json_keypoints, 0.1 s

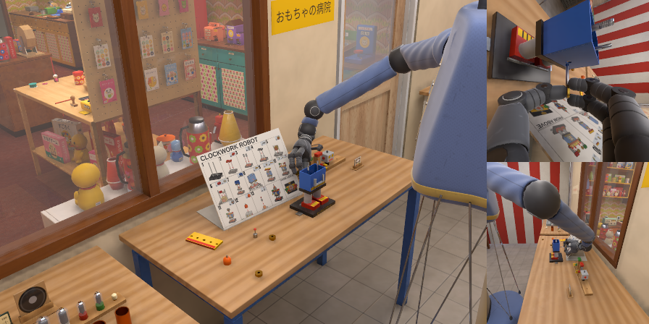R 656 -271 117, -19 91 -37, 22 41 88, 0, tips 0 -12 158, 15 9 160, -15 10 160. Base. Camera 20 1373 1000, 43 -80 -42, -89 -46 -5
{"arm": {"points": [678.7, -379.8, 162.2, 653.8, -275.0, 108.5, 658.3, -266.8, 126.2], "thumb": [0.0, -12.2, 157.7], "index": [15.2, 9.4, 159.7], "middle": [-15.2, 9.8, 159.5]}, "base": [0.0, 0.0, 0.000]}

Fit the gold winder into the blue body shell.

{"arm": {"points": [680.4, -370.4, 160.5, 656.8, -265.4, 106.5, 661.1, -257.2, 124.2], "thumb": [0.0, -8.0, 155.5], "index": [15.2, 4.6, 157.1], "middle": [-15.2, 6.4, 157.8]}, "base": [0.0, 0.1, 0.000]}
